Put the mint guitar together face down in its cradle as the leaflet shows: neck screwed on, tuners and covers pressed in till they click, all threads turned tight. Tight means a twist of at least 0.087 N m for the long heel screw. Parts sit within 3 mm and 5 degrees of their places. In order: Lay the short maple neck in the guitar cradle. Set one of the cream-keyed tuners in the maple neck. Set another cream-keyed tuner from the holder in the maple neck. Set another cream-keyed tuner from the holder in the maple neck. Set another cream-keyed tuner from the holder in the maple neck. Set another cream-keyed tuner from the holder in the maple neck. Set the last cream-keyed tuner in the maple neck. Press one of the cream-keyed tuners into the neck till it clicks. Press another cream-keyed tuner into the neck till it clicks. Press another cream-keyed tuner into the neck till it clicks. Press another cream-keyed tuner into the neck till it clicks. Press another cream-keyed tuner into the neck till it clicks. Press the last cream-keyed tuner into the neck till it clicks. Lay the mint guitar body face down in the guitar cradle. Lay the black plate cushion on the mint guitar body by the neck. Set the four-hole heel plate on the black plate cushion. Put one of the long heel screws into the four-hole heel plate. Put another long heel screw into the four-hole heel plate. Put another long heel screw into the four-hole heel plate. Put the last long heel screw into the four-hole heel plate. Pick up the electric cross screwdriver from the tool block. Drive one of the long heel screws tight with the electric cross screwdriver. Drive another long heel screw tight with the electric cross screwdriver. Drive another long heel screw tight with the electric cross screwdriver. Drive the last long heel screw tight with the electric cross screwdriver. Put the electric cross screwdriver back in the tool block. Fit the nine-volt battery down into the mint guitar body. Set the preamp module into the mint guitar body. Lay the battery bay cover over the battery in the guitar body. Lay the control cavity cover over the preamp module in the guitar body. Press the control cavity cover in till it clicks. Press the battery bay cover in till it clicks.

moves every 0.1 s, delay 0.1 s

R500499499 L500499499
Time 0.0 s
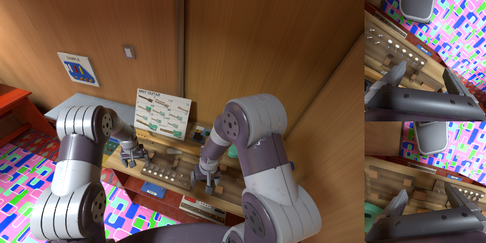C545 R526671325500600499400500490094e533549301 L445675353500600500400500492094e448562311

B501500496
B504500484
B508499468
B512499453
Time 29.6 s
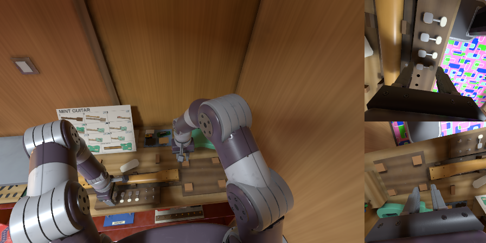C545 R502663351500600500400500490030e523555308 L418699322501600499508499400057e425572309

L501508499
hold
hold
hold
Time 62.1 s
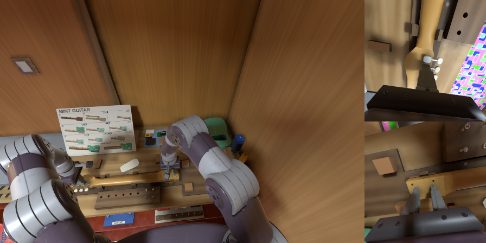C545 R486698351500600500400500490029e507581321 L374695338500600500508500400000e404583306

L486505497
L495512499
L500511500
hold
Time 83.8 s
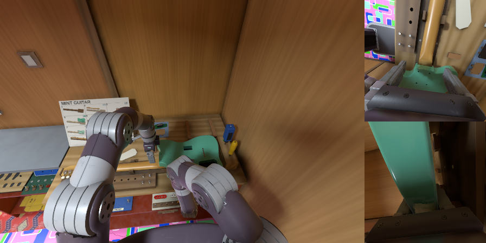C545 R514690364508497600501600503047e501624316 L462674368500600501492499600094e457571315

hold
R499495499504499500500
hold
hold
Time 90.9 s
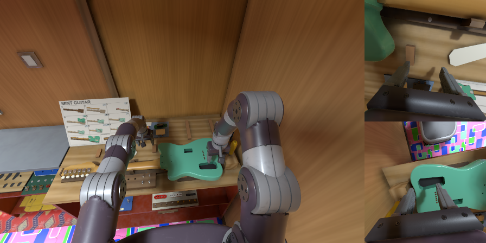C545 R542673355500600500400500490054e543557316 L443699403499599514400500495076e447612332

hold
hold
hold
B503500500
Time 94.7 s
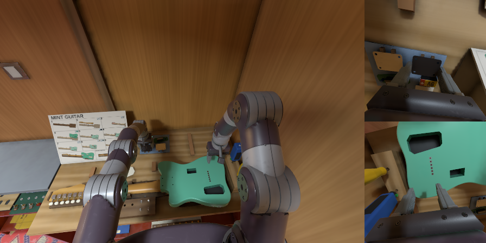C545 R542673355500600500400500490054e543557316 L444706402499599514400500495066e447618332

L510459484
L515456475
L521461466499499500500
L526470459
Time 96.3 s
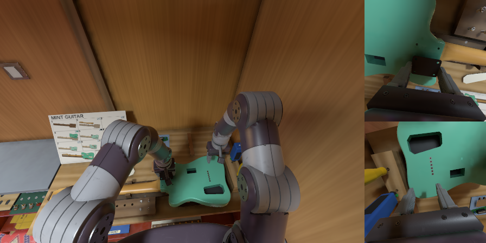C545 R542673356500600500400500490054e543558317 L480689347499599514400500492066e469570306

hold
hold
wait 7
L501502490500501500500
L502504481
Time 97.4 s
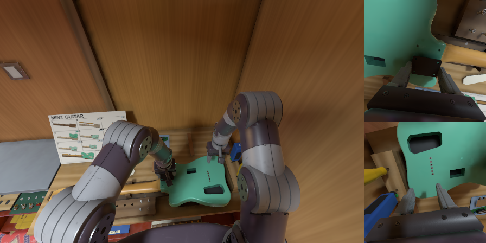C545 R542673356500600500400500490054e543558317 L480689347499599514400500491066e470571306

L502506482
L501507490500501500500
L500505496
L500502498
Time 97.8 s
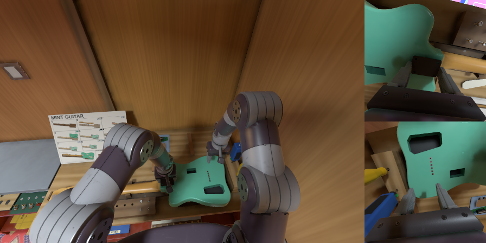C545 R542673356500600500400500490054e543558317 L481691341499599514400500492066e471572305

hold
hold
L500501499500500499510
hold
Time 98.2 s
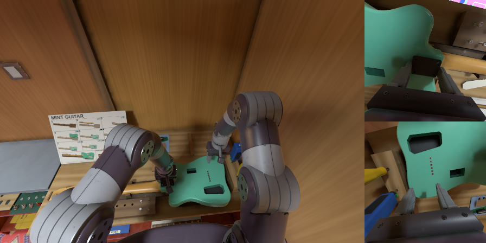C545 R542673356500600500400500490054e543558317 L481692341499599514400500493066e471572304

hold
hold
L499499500
L498490503
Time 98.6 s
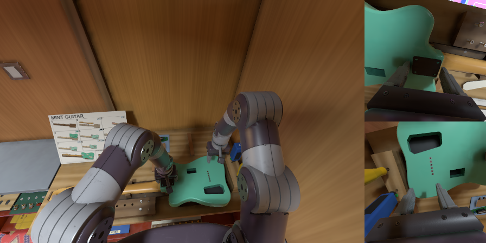C545 R542673356500600500400500490054e543558317 L482692341500599514400501493076e471572305

L497480508
L494479521501499500500
L491484535
L488491546501499501500
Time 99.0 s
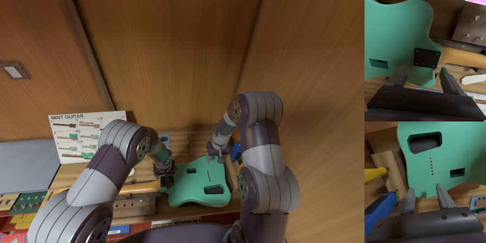C545 R542673356500600500400500490054e543558317 L480686346500599514400501492076e469568305

L487495552502499501500
L486498553
L486498554502499500500
L486499552503499500500
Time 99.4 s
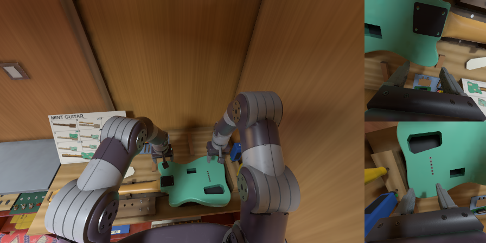C545 R542673356500600500400500490054e543558317 L475683367499599515400500491076e465574313

L486500552
L487506550
L488514547502499500500
L490524539503499500500
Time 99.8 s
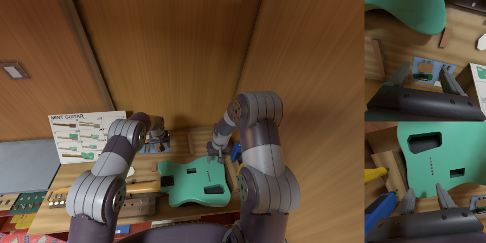C545 R542673356500600500400500490054e543557317 L469684390499599516401500490076e462587324

L492530531
L495528521
L496524514
L498514507
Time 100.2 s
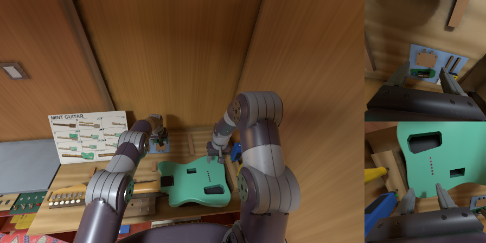C545 R542673355500600500400500490054e543557316 L466696403499598518401501489076e460608331

hold
hold
hold
hold
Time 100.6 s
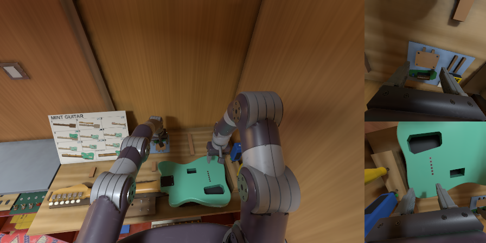C545 R542673355500600500400500490054e543557317 L466699406499598519401501489076e460614332

L499506497
L499512497501500501500
L499515498
L500515498
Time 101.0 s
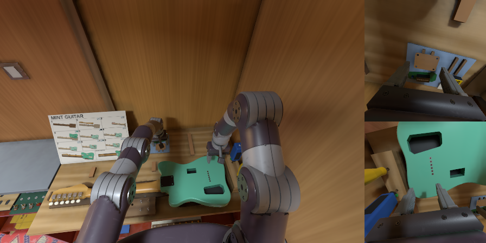C545 R542673355500600500400500490054e543557317 L465702405498598519401500489076e460615332

L500510498
hold
hold
hold
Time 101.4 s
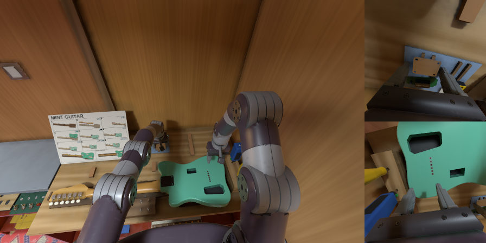C545 R542673355500600500400500490054e543557316 L466707405498598519401500489076e460619332

hold
L499499499500500500482
hold
hold
hold
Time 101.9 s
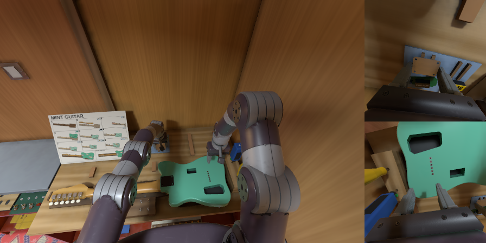C545 R542673355500600500400500490054e543557317 L465707405498598519401500489063e460620332

L500499498500500499493
L500499498500500499504
L500497498
L500485496
L501471493
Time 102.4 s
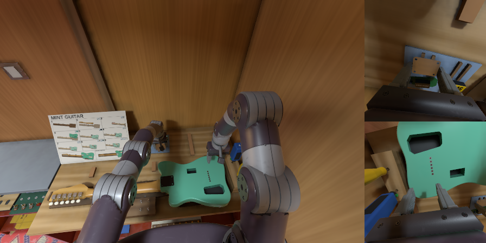C545 R542673355500600500400500490054e543557317 L465707405498598519401501489063e460619332

L503462485
L506459475
L508462466499501500500
L510469459
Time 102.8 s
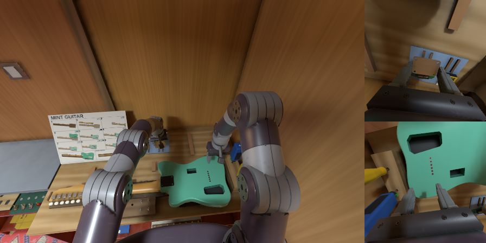C545 R542673355500600500400500490054e543557316 L467692399498598520401501489063e461599328

L512480453
L513490450
L513497448499501500500
L513499449
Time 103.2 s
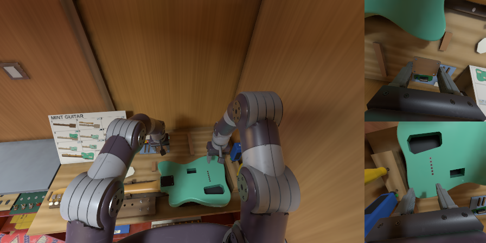C545 R542673355500600500400500490054e543557317 L472684381499598520400501490063e463580319

L513500449499501500500
L513501450
L512504454
L510506461499501500500
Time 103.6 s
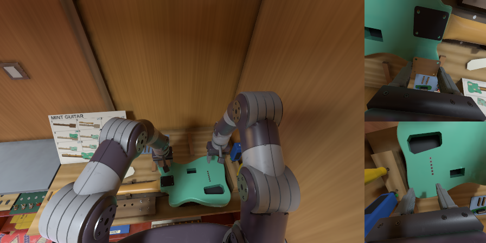C545 R542673356500600500400500490054e543558317 L478684360499598520400501491063e467571308

L507508472
L504509483
L501507492
hold
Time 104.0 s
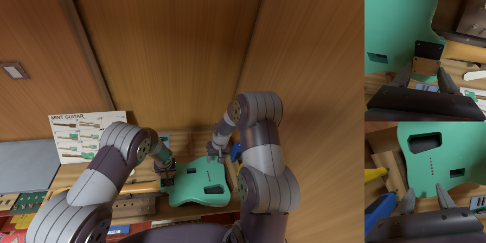C545 R542673356500600500400500490054e543558317 L481687348499598519400500492063e469570304

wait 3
L500499499
hold
hold
L501501488
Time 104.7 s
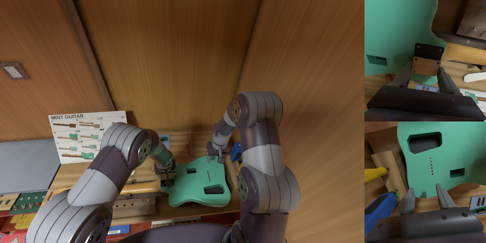C545 R542673356500600500400500490054e543558317 L481688347499598519400500492063e470570304

L502503479500499500500
L501506481
L501508489
L500505495
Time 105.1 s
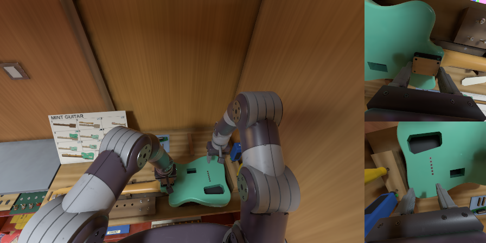C545 R542673356500600500400500490054e543558317 L481690342499598519400500491063e470571301

hold
L499500499
hold
hold
L499500500500499500500
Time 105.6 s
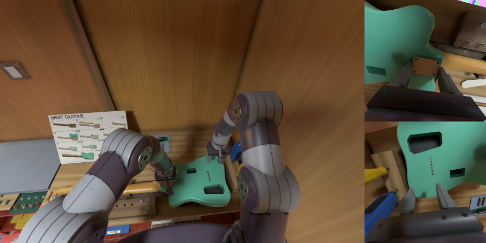C545 R542673356500600500400500490054e543558317 L482691341499598519400500491063e470572301

L498500501500498500500
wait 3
L500500500
hold
hold
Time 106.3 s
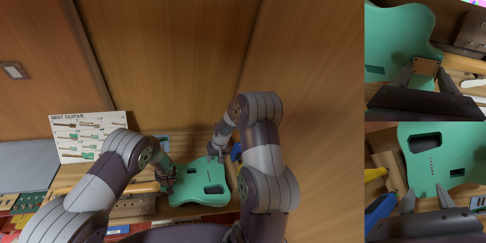C545 R542673356500600500400500490054e543558317 L481691341498598519401500490063e470572301

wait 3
L499501499
hold
hold
L500501499
L501501498500501499500
hold
L501501497500501499500
hold
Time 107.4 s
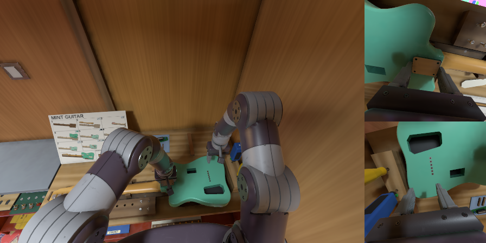C545 R542673356500600500400500490054e543558317 L482691341498598519400500491063e471572301

L501501498
L500501498500500500500
L500501499
hold
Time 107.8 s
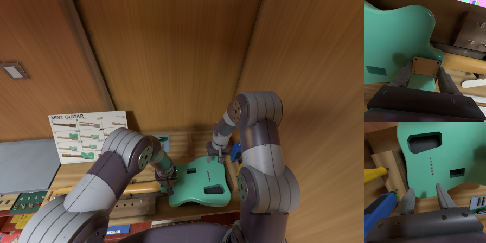C545 R542673356500600500400500490054e543558317 L482691341498598519400500492063e471572301

L500501499
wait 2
L500499499
L500496500
L499495505
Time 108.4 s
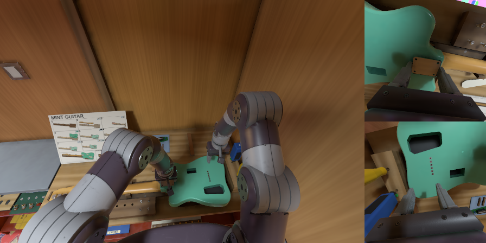C545 R542673356500600500400500490054e543558317 L482691341498598519400500492063e471572301

L498496509
L498497507
hold
hold
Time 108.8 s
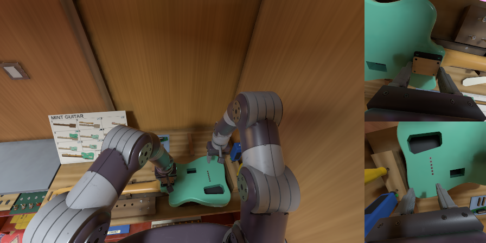C545 R542673356500600500400500490054e543558317 L481690344499598518400500491063e470571302

hold
hold
hold
hold
L500501494500499500500
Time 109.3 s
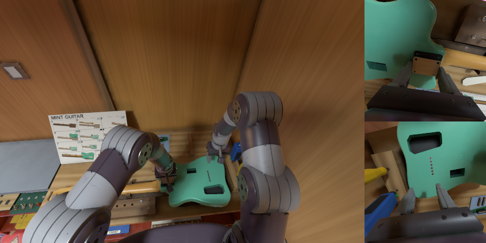C545 R542673356500600500400500490054e543558317 L481690344499598519400500491063e470571302

L499502490500498500500
L499502493501498500500
L500502497
hold
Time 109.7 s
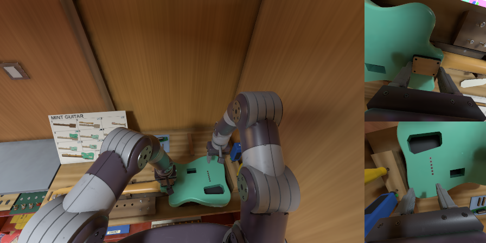C545 R542673356500600500400500490054e543558317 L481690341498598519401500490063e470572300

hold
hold
hold
hold
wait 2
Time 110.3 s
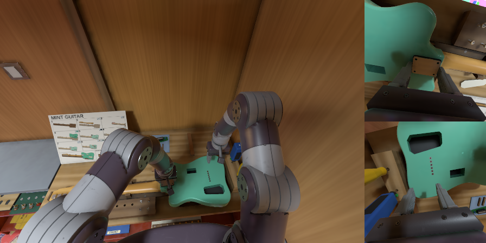C545 R542673356500600500400500490054e543558317 L481691341498598519401500489063e470572301

L499500499500500500510
L499500499500500500508
hold
L500499499
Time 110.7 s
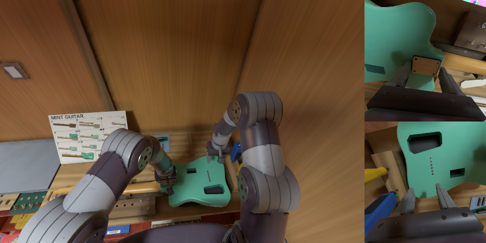C545 R542673356500600500400500490054e543558317 L481691341498598519401500489071e470572301

hold
hold
hold
L499501499
L499502499
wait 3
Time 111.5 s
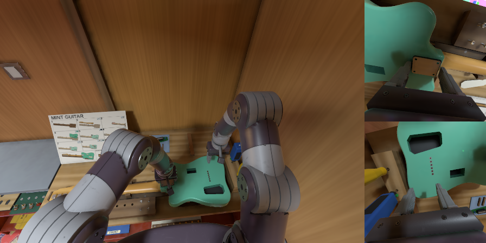C545 R542673356500600500400500490054e543558317 L481691341498598519401500489071e470573301

L500500499500500500500
hold
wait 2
L500500499500500500492
hold
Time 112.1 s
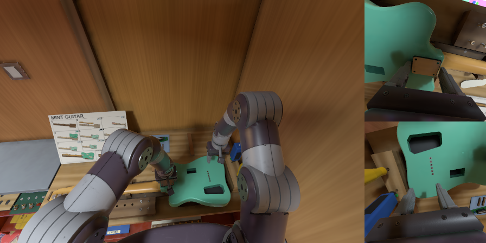C545 R542673356500600500400500490054e543558317 L481691341497598519401500489071e471573301

hold
L499500499
hold
L499500499500500500496
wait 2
L500500499500501500500
L500500498500502500500
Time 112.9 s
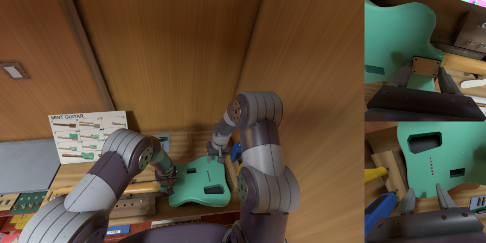C545 R542673356500600500400500490054e543558317 L481691341498598519401500489066e471573301

L500500497500502500500
hold
hold
hold
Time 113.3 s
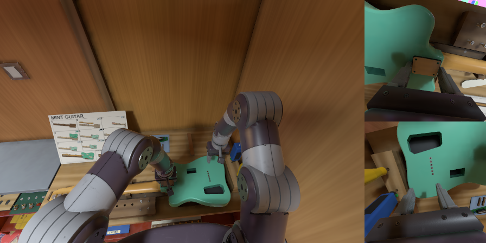C545 R542673356500600500400500490054e543558317 L482691341498598518400500491066e471572301

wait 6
L500500500501500500510
L500500500501500500506
L499500499
hold
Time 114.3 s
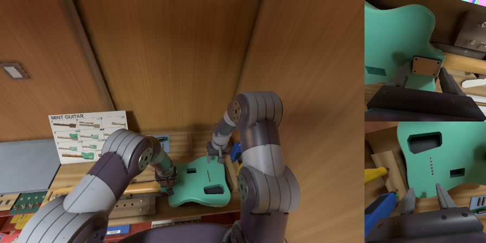C545 R542673356500600500400500490054e543558317 L482691341498598519400500491072e471573301

hold
hold
L498495497
L496487494499500500500
L491483487498500499500
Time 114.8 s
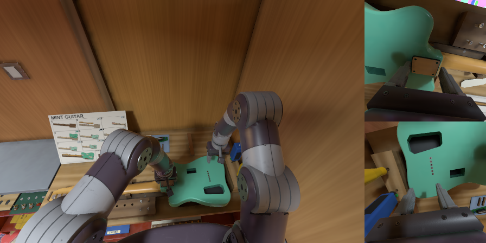C545 R542673356500600500400500490054e543558317 L481690340498598519400499491072e470572300

L484487477496500499500
L478491469494500499500
L473495462493500500500
L472501460493500500500
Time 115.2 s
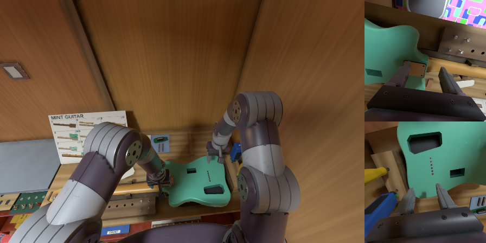C545 R542673356500600500400500490054e543558317 L475685332499599514400500492072e466564298

L474508461493500499500
L477513467494500500500
L480518472495500500500
L486519479496500500500
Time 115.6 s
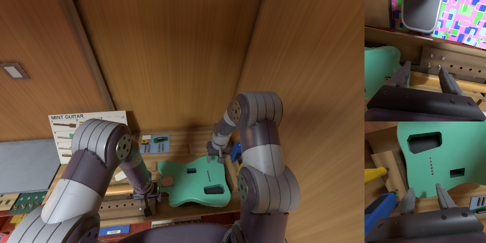C545 R542673356500600500400500490054e543558317 L463689315500600504400500492072e461562299

L492519488
L496514495
hold
L500500499
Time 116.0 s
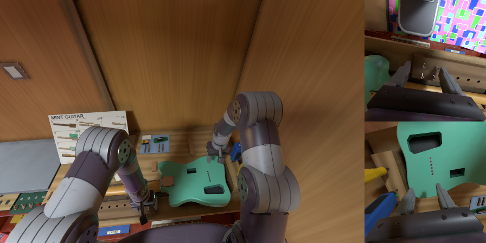C545 R542673356500600500400500490054e543558317 L460697310500600501400500492072e458569301

hold
hold
hold
L500499499500500500460
L500499499500500500460
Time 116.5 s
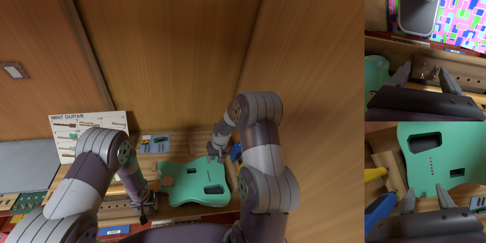C545 R542673356500600500400500490054e543558317 L460696311500600501400500492072e458570300

L500500499500500500471
hold
hold
hold
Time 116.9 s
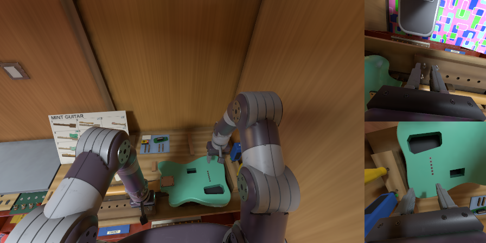C545 R542673356500600500400500490054e543558317 L460696311500600501400500492026e458570301

hold
hold
L501502499
L502508498499501500500
L502510498
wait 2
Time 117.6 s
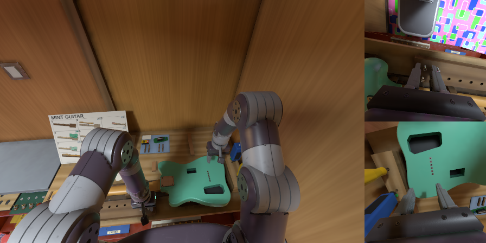C545 R542673356500600500400500490054e543558317 L460699310500600499400500492026e459572302

L500499499
hold
L500500499500500500474
hold
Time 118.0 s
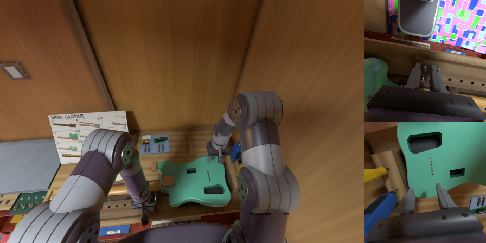C545 R542673356500600500400500490054e543558317 L461700310500600500400500493026e459573302

hold
hold
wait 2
L500495499
L500487499
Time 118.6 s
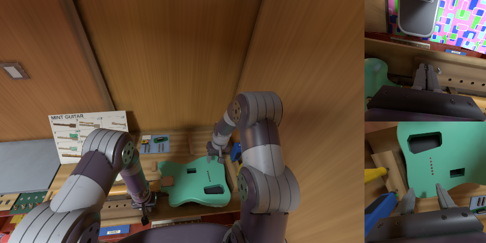C545 R542673356500600500400500490054e543558317 L461700310500600499400500493008e459573302

L500482499
L500483499
L502482502
L506479507500500500500
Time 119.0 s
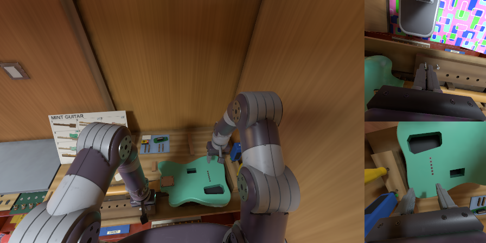C545 R542673356500600500400500490054e543558317 L461693310500600500400500492008e459566302

L508479510
L509482511
L508484510
L508485509500500500500
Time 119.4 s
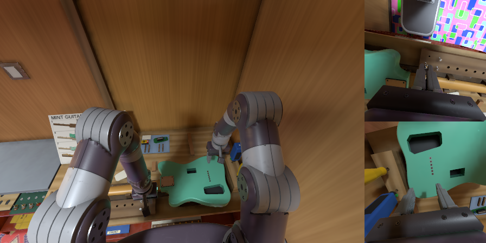C545 R542673356500600500400500490054e543558317 L464685315500600500400500492008e462558304

L508485509
L515485517
L524486529
Re500500500 L530490537e514502508
